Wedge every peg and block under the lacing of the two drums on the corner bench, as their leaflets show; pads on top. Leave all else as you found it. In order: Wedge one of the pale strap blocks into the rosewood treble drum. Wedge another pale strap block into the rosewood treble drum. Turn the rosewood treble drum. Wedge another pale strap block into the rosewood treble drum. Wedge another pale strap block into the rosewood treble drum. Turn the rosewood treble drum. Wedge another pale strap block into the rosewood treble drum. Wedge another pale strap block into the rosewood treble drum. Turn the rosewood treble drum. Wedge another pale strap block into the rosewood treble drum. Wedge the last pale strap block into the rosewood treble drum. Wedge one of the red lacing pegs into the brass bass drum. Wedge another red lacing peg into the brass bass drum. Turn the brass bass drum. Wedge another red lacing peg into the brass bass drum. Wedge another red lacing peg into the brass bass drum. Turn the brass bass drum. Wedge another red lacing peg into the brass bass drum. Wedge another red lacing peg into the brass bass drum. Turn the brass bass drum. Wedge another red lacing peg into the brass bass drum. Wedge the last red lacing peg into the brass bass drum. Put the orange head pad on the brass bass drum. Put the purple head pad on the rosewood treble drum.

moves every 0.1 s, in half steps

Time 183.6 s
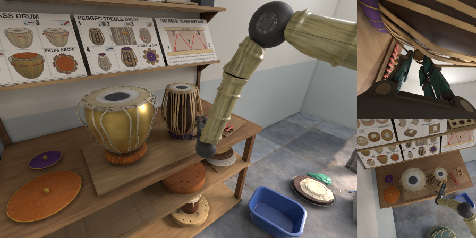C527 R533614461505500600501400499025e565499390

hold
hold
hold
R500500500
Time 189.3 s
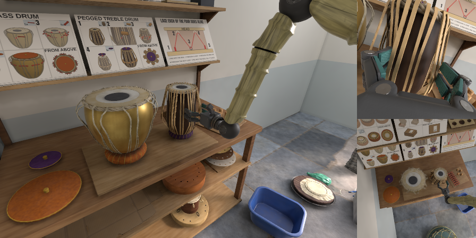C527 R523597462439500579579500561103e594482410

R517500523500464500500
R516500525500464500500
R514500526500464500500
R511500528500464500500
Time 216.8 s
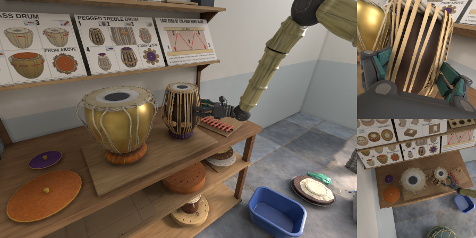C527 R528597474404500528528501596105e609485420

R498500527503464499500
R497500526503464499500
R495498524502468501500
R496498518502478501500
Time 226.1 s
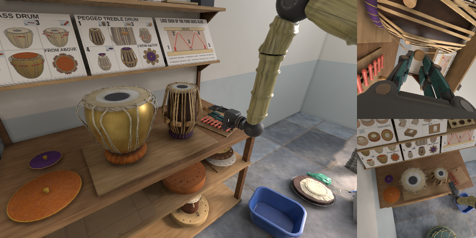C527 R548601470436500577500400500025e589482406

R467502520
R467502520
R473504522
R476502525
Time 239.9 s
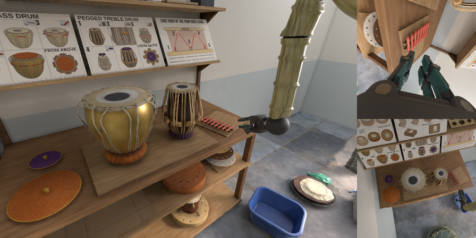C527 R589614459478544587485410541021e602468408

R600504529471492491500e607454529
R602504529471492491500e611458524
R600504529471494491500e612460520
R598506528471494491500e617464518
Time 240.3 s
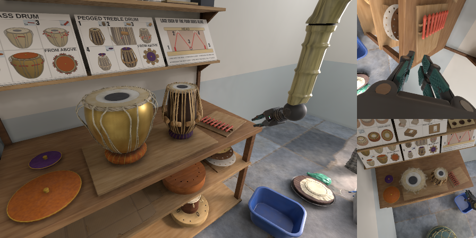C527 R614615467477564573476424560021e626459413

R600506531471492491500e621468513
R600504531471492491500e623474507
R600504529471492491500e628478505
R598504528472492490500e632486502
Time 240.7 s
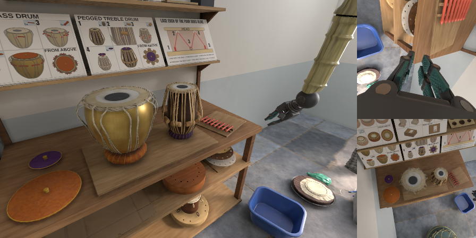C527 R636616474477580556467440572021e654453416

R598504528472494490500
R591504525475494493500
R573502521479494494500
R548502514487496495500
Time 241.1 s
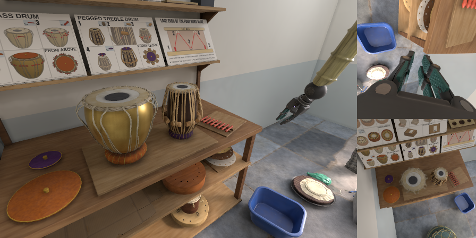C527 R654617479479589540460455580021e682454415

R521500508
R502498501499500497500
hold
hold
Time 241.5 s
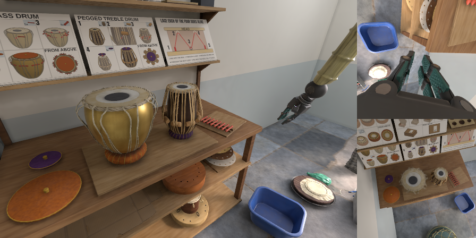C527 R656617479481590539459456580021e685454415

hold
hold
R499502502
hold
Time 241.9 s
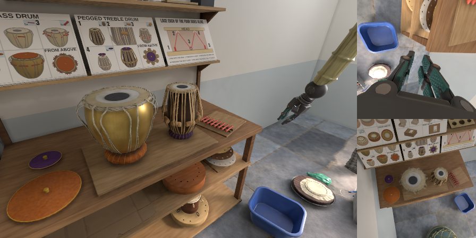C527 R656617480481590539459456580021e684454415

hold
hold
R500500500
hold
B500500508
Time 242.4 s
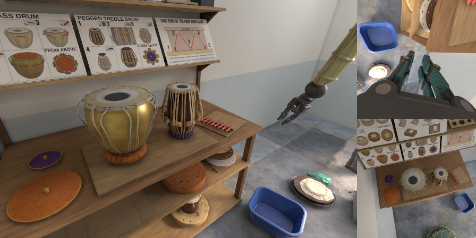C527 R656617480481590539459456580021e684454415

B500500523
R496498500 B500500540
R494498500 B500500553
R493498497500500500500 B500500562
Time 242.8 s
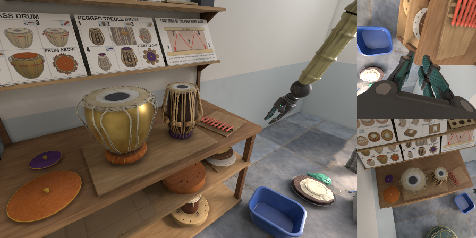C527 R632617481476590537451456575021e668454419

B500500566
B500500565
B500500557
B500500545
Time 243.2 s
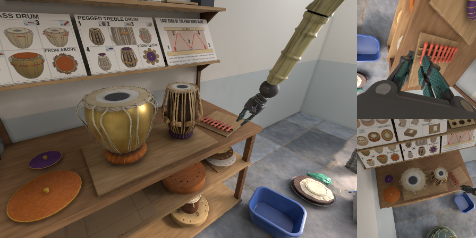C527 R590617476470590532438456565021e637454422

R503498499 B500500531
R504498500
R506498500
hold
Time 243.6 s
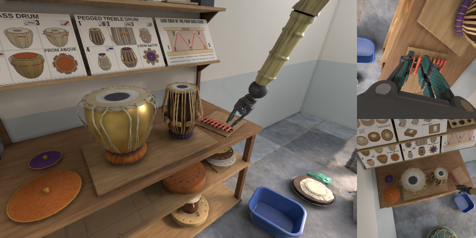C527 R578617473468590530434456561021e628454422

hold
hold
R493524506
R488548515
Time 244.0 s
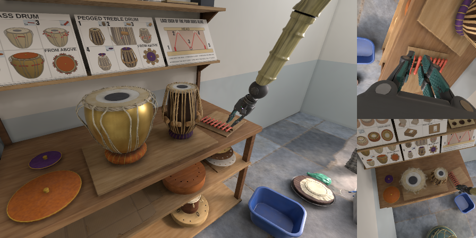C527 R578619474468590530434456561021e628456424

R484562520
R483558517500502500500
R484548513
R488536510
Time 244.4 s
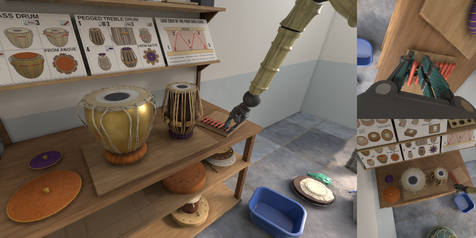C527 R575632478468590530435456562021e622467429

R493520506
R495504502
hold
hold
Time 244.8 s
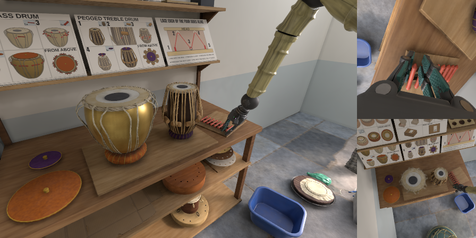C527 R574635479468590530435456562021e620470431

hold
R501500498
hold
R500498496
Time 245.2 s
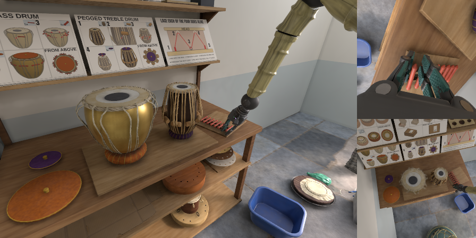C527 R574635479468590530435456562021e620470431

hold
hold
hold
R500500500500500500479
hold
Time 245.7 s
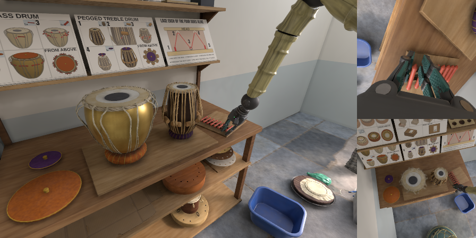C527 R574635478468590530435456562021e620470431

hold
hold
R500494500
R499472497
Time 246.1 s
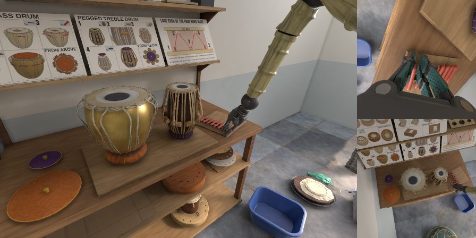C527 R574634478468590530435456562013e620470430

R496446492502498501500
R481432471504496506500
R464432448508492514500
R449444430511490521500e511460476
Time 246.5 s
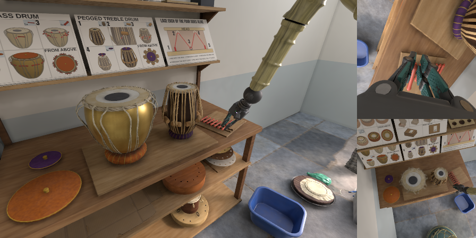C527 R570622473463587532435451558013e622459425

R443456419512488524500e508474484
R438460415514488526500
R434460418513486528500
R433458417513486528500
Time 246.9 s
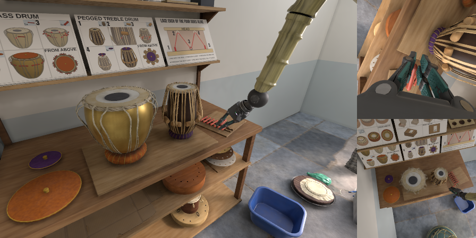C527 R557613455445575536441434547013e622454421

R430458419514486526500e494500498
R427458422514486526500
R423456425513486528500
R423456426513486528500e482516508
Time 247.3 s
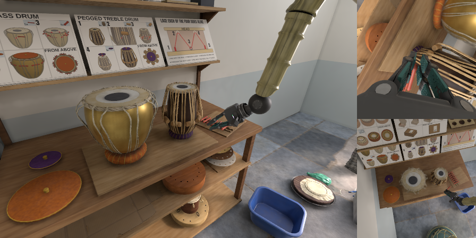C527 R542603438428559536451420535013e618454420

R422458428513486528500e478520509
R418458433513486528500e471524509
R415456436514486526500e467526507
R414456438516486527500e461526507
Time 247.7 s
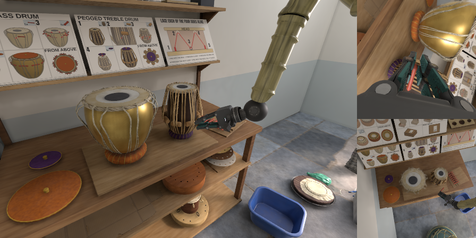C527 R524594423415540533465409522013e611458420

R413458442513486528500e454530504
R411458446513486528500e451530501
R410456449514486526500e450528496
R407456451516486527500e445528494
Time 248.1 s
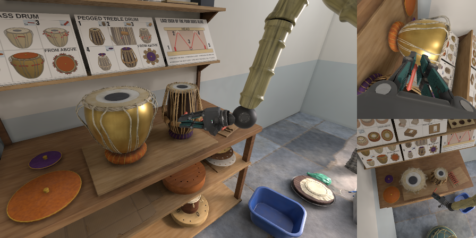C527 R505585412406520527482402510013e600463420

R409458453514488526500e441528491
R422466463511490523500e452526493
R440472471508490518500
R470486484505494510500
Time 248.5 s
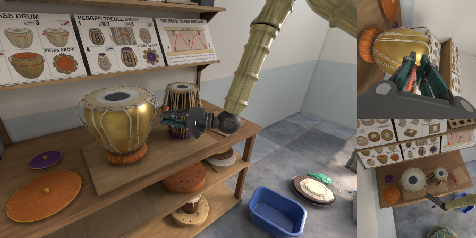C527 R488577403402502521498400501013e590467418

hold
R499500497
hold
hold
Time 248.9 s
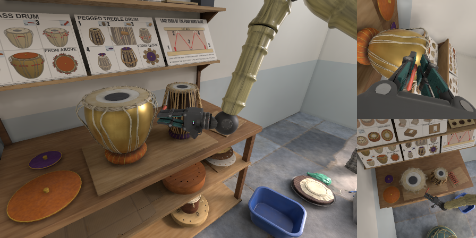C527 R487576402402500520500400500013e589468418

hold
R490498475497500501500
R479498452496502500500
R469500446e462508482
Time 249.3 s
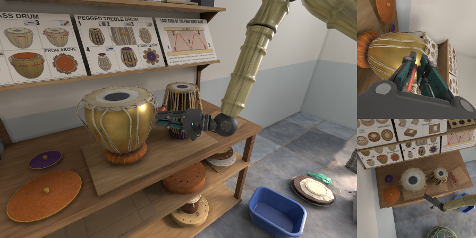C527 R486576399402500520500400502013e585468416

R464500453
R462500469
R464502482
R464502493
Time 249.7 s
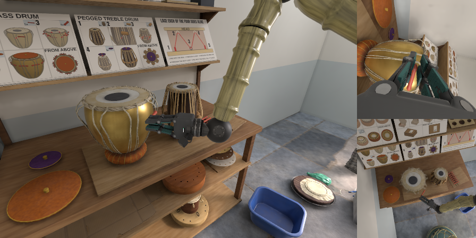C527 R477577390402500521500400502013e578470412

R471500504
R484500515
R497500526e516506514
R506500541e527504521
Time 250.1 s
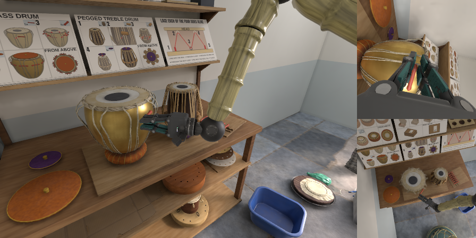C527 R473577393402500521500400502013e577471412

R512500547
R513502552
R509502550
R509506544
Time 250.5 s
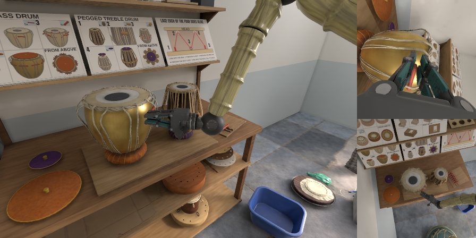C527 R475577403402500520500400502013e583471416

R508512535
R504518523e507520515
R500522513
R498526506
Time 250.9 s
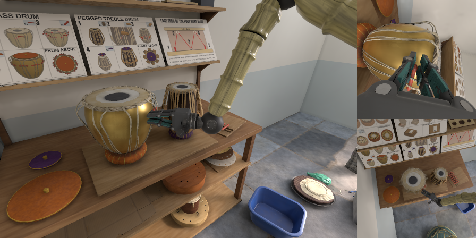C527 R476580410402500521500400502013e584474418

R496526500
R496514499
hold
R496502499498500499500
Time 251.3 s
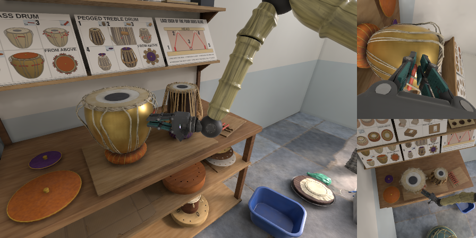C527 R476584410402500521500400502013e582477419

hold
R498502499498500499510
R498502499498498499508
hold
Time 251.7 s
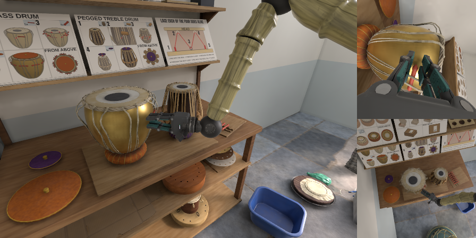C527 R475585410402500520500400503021e582477419

R501498498500500500500
R505498498
R526496493
R551496489
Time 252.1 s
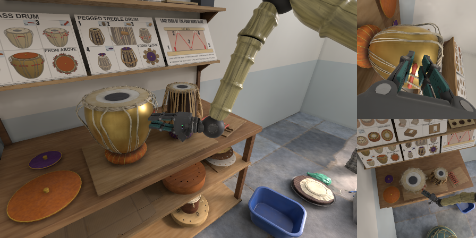C527 R479585409402500520500400503021e583476419

R572498490499502497500e539490517
R582502498498502495500e550488521
R583518522492506486500e557482519
R581530545489510479500e560474516
